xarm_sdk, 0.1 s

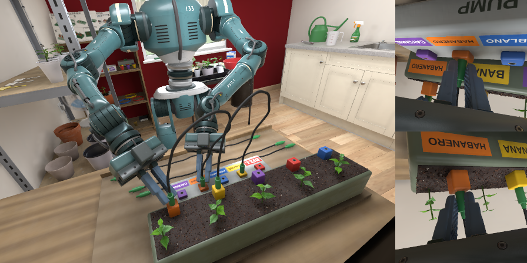R 710 -152 139, 63 45 -63, -58 81 0, 11. L 630 -57 81, 70 -32 -64, 41 91 1, 11. Base. Camera 984 -129 440, -84 17 -51, 24 97 -9
right.set_servo_cartesian([709.9, -152.5, 138.7, 179.9, 50.7, -144.3])
right.set_gripper_position(84)
left.set_servo_cartesian([629.7, -56.6, 80.9, 179.3, 50.6, 155.0])
left.set_gripper_position(84)
base.move(0.0, 0.0, 0.0)

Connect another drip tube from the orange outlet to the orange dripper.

right.set_servo_cartesian([709.8, -153.3, 132.0, 178.9, 49.1, -145.1])
right.set_gripper_position(0)
left.set_servo_cartesian([629.2, -55.5, 75.2, 179.5, 49.1, 155.6])
left.set_gripper_position(0)
base.move(0.2, 0.0, 0.0)
